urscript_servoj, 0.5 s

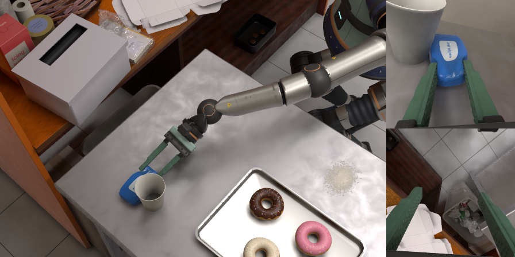R joints 138 19 -98 86 -46 100 -111, 358 -53 198, 0 0 -100, 0 100 0, 80. L joints 93 29 -119 27 52 -31 -86, 766 528 24, 75 54 -38, 66 -68 34, 35. Torso joints 125. Camera 644 1178 1225, 0 -55 -84, -100 6 -4
servoj([2.4001, 0.3266, -1.7092, 1.5097, -0.7945, 1.7538, -1.9402]) # right
rq_move(0) # right
servoj([1.6148, 0.5084, -2.0856, 0.4687, 0.9161, -0.5482, -1.4967]) # left
rq_move(144) # left
set_torso([0.125])

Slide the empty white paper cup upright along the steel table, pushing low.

servoj([1.6049, 0.4800, -2.0811, 0.4268, 0.9063, -0.6128, -1.4648]) # left
rq_move(145) # left
